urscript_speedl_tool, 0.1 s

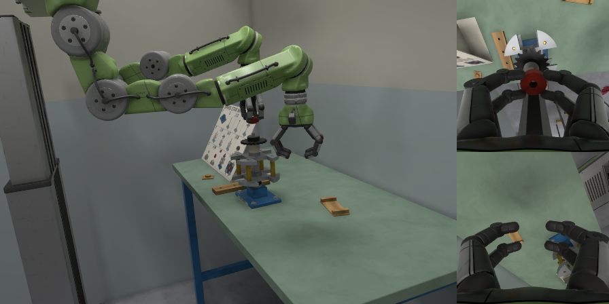R 168 281 983, 0 100 0, -96 0 27, 38, tips 18 -27 131, 18 27 131, -18 27 131, -18 -27 131. L 63 208 1208, 0 100 -1, 17 -1 -99, 24, tips 18 21 130, 18 -19 130, -18 -18 130, -18 20 130. Base. Camera 485, -2 25 97, 100 8 0

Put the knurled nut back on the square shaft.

speedl(in_tool([-0.020, 0.007, 0.000, 0.00, 0.00, 0.00]), a=5) # right
rq_move(177) # right
set_thumb([0.000, 0.000, 0.000]) # right
set_index([0.000, 0.000, 0.000]) # right
set_middle([0.000, 0.000, 0.000]) # right
set_ring([0.000, 0.000, 0.000]) # right
speedl(in_tool([0.001, -0.011, 0.000, 0.00, 0.00, 0.00]), a=5) # left
rq_move(237) # left
set_thumb([0.000, 0.000, 0.000]) # left
set_index([0.000, 0.000, 0.000]) # left
set_middle([0.000, 0.000, 0.000]) # left
set_ring([0.000, 0.000, 0.000]) # left
set_base([0.000, 0.000, 0.00])
